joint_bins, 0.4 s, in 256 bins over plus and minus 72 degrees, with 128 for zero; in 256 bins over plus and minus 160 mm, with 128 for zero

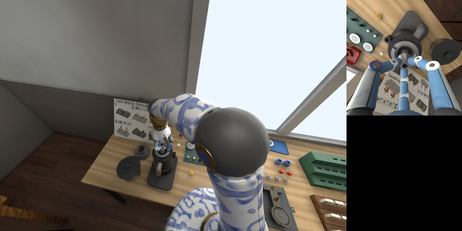R joints -60 18 -16 109 6 54 -59, 347 307 274, 0 0 -100, -19 98 0, 16, tips 0 -14 146, 15 9 146, -15 8 146. Torso joints 579. Base. Camera 19 170 845, 68 16 -71, 23 -97 0

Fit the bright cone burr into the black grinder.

129 129 128 129 128 125 128 3 128 128 128 128 128 128 128 128 128 128 128 128 128
